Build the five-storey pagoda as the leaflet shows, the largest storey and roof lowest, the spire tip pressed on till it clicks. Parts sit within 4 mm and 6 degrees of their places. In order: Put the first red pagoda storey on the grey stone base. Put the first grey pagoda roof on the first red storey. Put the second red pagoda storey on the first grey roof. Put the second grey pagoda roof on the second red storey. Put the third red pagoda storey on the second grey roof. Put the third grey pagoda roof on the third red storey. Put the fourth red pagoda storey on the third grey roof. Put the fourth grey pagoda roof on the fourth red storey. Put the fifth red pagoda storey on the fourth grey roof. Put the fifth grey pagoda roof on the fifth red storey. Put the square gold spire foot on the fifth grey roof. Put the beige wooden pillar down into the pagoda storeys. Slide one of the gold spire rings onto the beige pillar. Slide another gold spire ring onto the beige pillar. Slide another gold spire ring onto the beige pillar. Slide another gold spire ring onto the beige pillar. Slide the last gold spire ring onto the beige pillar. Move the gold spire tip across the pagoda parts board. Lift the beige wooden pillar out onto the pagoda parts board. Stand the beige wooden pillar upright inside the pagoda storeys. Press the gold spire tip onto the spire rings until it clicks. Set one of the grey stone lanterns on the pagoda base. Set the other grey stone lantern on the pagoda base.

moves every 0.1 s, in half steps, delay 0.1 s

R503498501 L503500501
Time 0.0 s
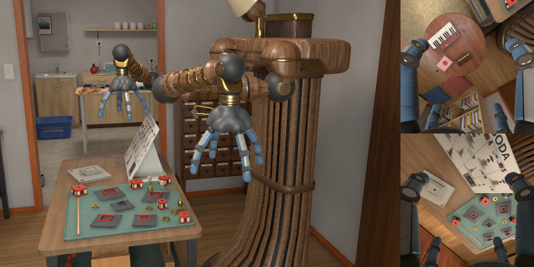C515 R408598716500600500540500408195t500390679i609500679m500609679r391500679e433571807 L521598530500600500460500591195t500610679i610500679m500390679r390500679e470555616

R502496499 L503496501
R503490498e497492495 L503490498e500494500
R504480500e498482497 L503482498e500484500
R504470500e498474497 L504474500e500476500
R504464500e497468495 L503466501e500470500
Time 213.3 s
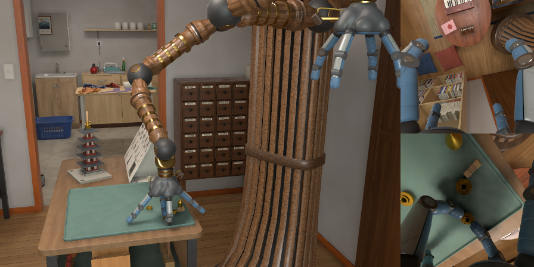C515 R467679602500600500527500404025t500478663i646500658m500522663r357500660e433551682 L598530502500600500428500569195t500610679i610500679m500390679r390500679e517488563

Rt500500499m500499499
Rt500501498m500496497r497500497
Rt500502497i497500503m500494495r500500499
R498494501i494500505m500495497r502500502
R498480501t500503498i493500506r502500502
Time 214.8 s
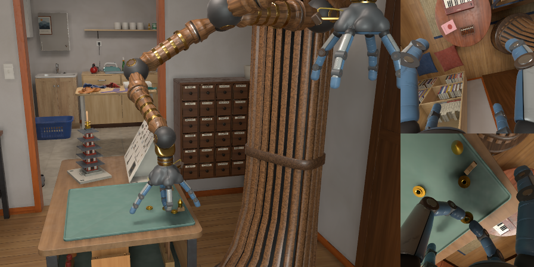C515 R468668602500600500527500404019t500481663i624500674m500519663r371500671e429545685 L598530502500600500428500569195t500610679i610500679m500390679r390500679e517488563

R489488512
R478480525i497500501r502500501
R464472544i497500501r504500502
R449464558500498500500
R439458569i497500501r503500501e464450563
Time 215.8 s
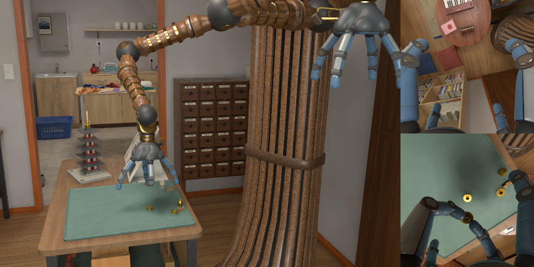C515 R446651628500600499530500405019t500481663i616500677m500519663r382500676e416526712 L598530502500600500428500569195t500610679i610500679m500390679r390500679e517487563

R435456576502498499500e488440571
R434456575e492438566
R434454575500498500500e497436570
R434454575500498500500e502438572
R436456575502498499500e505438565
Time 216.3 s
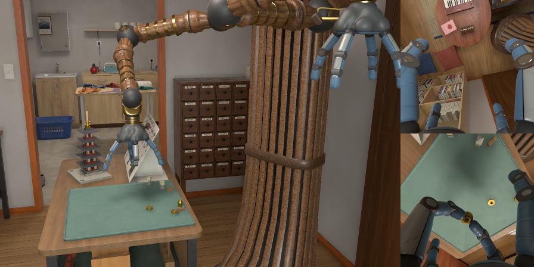C515 R426636650499600499532499405019t500481663i615500677m500519663r384500677e413506738 L598530502500600500428500569195t500610679i610500679m500390679r390500679e517487563

R434456575502498499500e509436563
R434456575500498500500e513438558
R434454575500498500500
R434454575500498500500
R434456575500498500500
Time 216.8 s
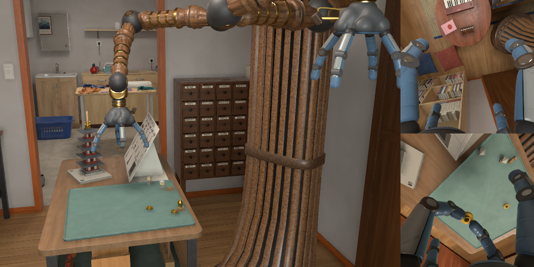C515 R411624669499600499534499406019t500481663i615500677m500519663r384500677e417492753 L598530502500600500428500569195t500610679i610500679m500390679r390500679e517487562

R435456576500498500500e524446549
R434456575500498500500
R434456575
R434458575502498499500
R434456575e527460535
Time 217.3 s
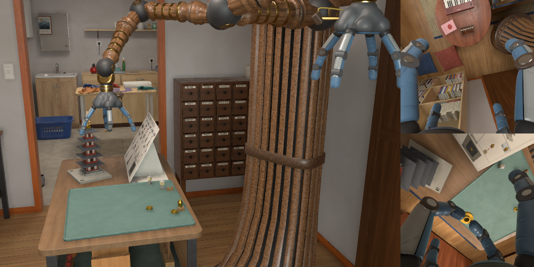C515 R393611690499600499536499407019t500481663i615500677m500519663r384500677e424479768 L598530502500600500428500569195t500610679i610500679m500390679r390500679e517487563

R434456575501498502500e526462531
R432454573501498502500e527468532
R435456574500498500500e523480528
R436460571500498500500t500506496m500493496e520486525
R440464566500498500500e517488520
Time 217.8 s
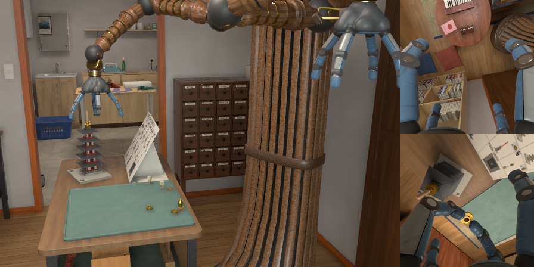C515 R374597712499600499538499408019t500481663i615500677m500519663r384500677e433471779 L598530502500600500428500569195t500610679i610500679m500390679r390500679e517487562

R447468559e515490517
R455476549501498502500e512490511
R462488541e506496506
R470498528e502502503
R482508516m500491494e501502502
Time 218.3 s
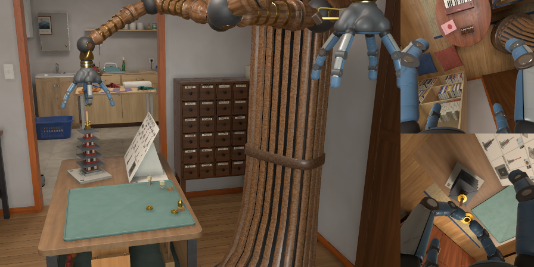C515 R362589727498600499540500408019t500481662i615500677m500520664r384500677e435470782 L598530502500600500428500569195t500610679i610500679m500390679r390500679e517487562

R490512506
R494508501
hold
hold
hold
hold
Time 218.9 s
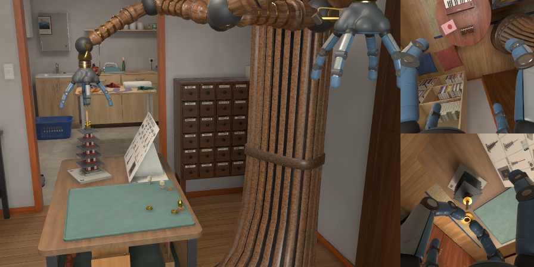C515 R361591728498600499540500408019t500481662i615500677m500520664r384500677e435471782 L598530502500600500428500569195t500610679i610500679m500390679r390500679e517488562

hold
R494506499
hold
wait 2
R497512499497500499500
R497524499496500498500
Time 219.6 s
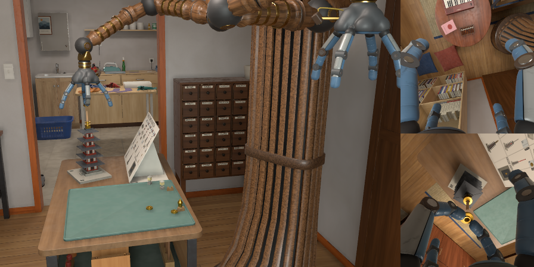C515 R360591728498600499540500408019t500481662i615500677m500520664r384500677e435471782 L598530502500600500428500569195t500610679i610500679m500390679r390500679e517488562

R497530499496500498500
R496528500497500499500
R497526502
R497528499
R497534499e495514496
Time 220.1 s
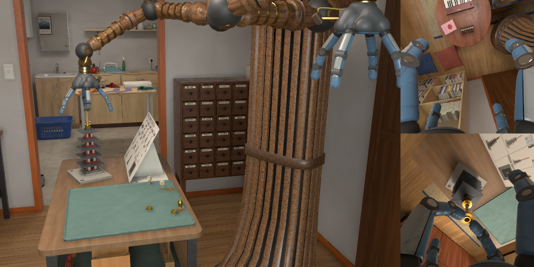C515 R360598728499600496540497408019t500481662i615500677m500520664r384500677e435477783 L598530502500600500428500569195t500610679i610500679m500390679r390500679e517488562

R497544499t500504497e494516494
R496546500e494520494
R496542500e494522494
R497532499e499516498
R497520499e500508500
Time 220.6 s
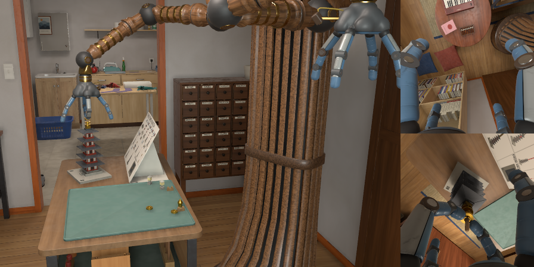C515 R360608728499600496540497408019t500481662i615500677m500520663r384500677e433483781 L598530502500600500428500569195t500610679i610500679m500390679r390500679e517488562

R497510499e500500500
Re499496498
hold
hold
hold
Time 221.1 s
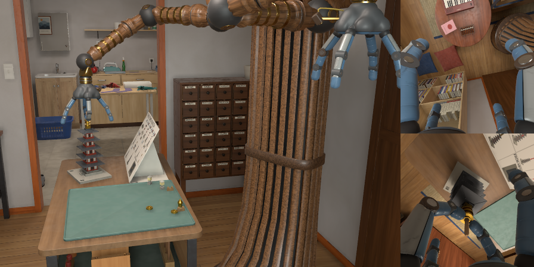C515 R360610727499600496540497408019t500481662i615500677m500520663r384500677e432485781 L598530502500600500428500569195t500610679i610500679m500390679r390500679e517488562

R497504502m501492495
R497504502499500498500t500502499m500496498
Rt500499500m499500500
Rm500501500
Rt500498500m500502500
Rt500497500m500503500
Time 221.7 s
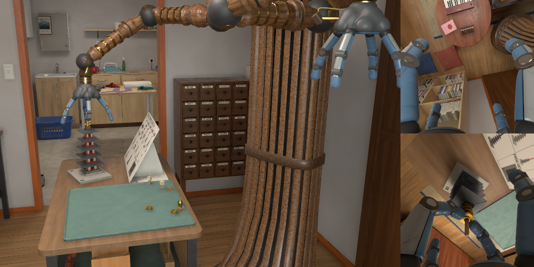C515 R360610728499600496540496408020t500480662i615500677m500520663r384500677e433485781 L598530502500600500428500569195t500610679i610500679m500390679r390500679e517488562

Rt500496500i502500499m500504500r498500499
Rt500494500i515500492m500506500r484500491
Ri517500491r483500491
Ri517500490r483500490
Ri515500490r485500489
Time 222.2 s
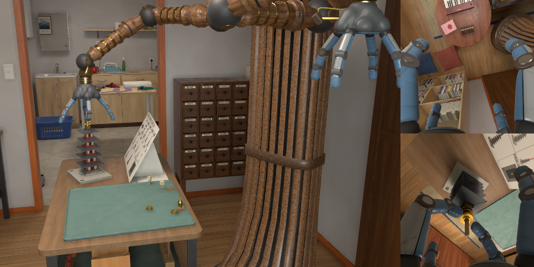C515 R360610728499600496540496408033t500473663i627500671m500526663r372500671e433485781 L598530502500600500428500569195t500610679i610500679m500390679r390500679e517488562

R497494499i513500490
R497482499r492500493
R497462499i503500497r495500496
R499446498i505500496e509454506
R506446491500498500500e508454505
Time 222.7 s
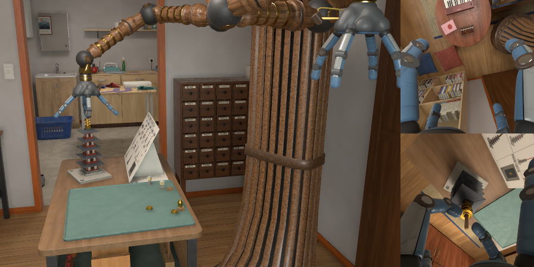C515 R361605728499600496540497408035t500473663i642500661m500527663r355500659e433482782 L598530502500600500428500569195t500610679i610500679m500390679r390500679e517488562

R518460479i503500497e506460501
R535484462501498497500e503468498
R550506448501496497500e499480494
R561528438500494500500e494492490
R565540434500494500500e489502486
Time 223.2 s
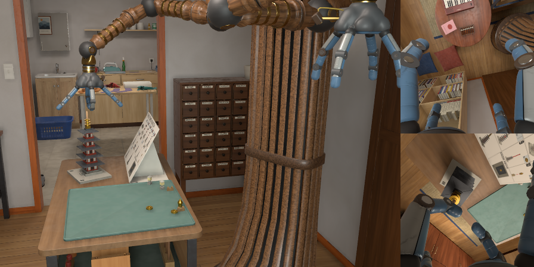C515 R370597718499600497542497409035t500473663i646500658m500527663r354500658e434473781 L598530502500600500428500569195t500610679i610500679m500390679r390500679e517488562

R566546432501494497500e482508478
R568550431501494497500e475514471
R567548430500494500500e475516468
R567548430500494500500
R568548431499494498500
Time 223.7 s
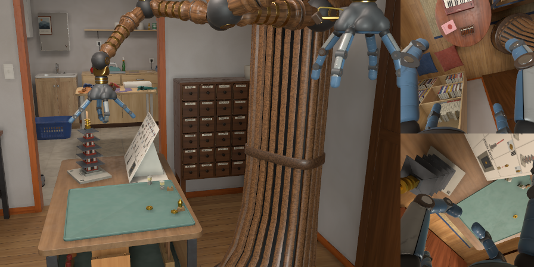C515 R388607701499600497547498412035t500473663i646500658m500527663r354500658e429476775 L598530502500600500428500569195t500610679i610500679m500390679r390500679e517487562

R569546433499494498500e472530459
R567548434502494499500
R568548431502494499500
R568548431500494500500
R566546432500494500500
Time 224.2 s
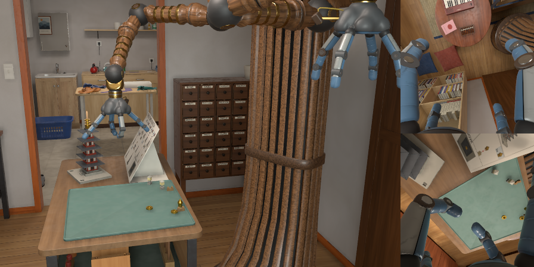C515 R408620682500600498552498414035t500473663i646500658m500527663r354500658e422486764 L598530502500600500428500569195t500610679i610500679m500390679r390500679e517487562

R568548431500494500500e475554438
R568548431500494500500e477556434
R569546433500494500500e482560433
R569546433500494500500e486564429
R569546433500494500500e490566428
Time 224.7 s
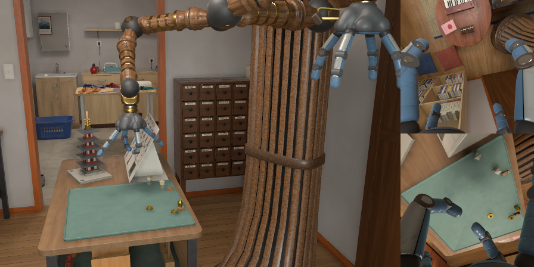C515 R427633663500600498556499417035t500473663i646500658m500527663r354500658e416502748 L598530502500600500428500569195t500610679i610500679m500390679r390500679e517488562

R568546431500496500500e493564422
R569548433500494500500
R569548433500494500500
R569546433500494500500
R570546430500494500500
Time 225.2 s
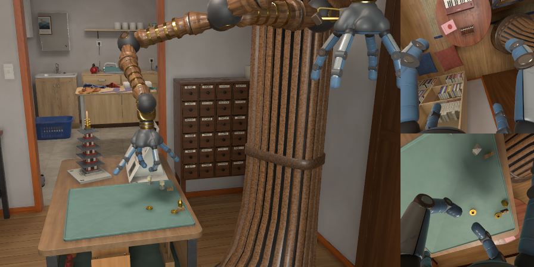C515 R447645644500600499561499421035t500473663i646500658m500527663r354500658e415520727 L598530502500600500428500569195t500610679i610500679m500390679r390500679e517487563

R569546433500494500500
R566544435500494500500e522554415
R559540444e524546421
R552536451500496500500
R543530459
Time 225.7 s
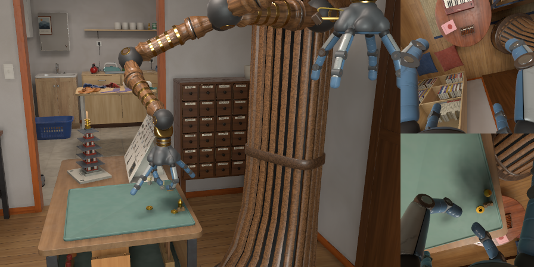C515 R465657626500600500564500424035t500473663i646500658m500527663r354500658e420536704 L598530502500600500428500569195t500610679i610500679m500390679r390500679e517487563

R532526468497496499500
R521522480
R512518490
R505512497
R500504500
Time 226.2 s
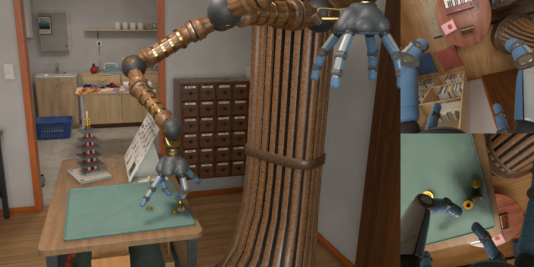C515 R474664617500600500566500425035t500473663i646500658m500527663r354500658e425543695 L598530502500600500428500569195t500610679i610500679m500390679r390500679e517487563

hold
hold
R498502501
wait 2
R501500502
hold
R499500503
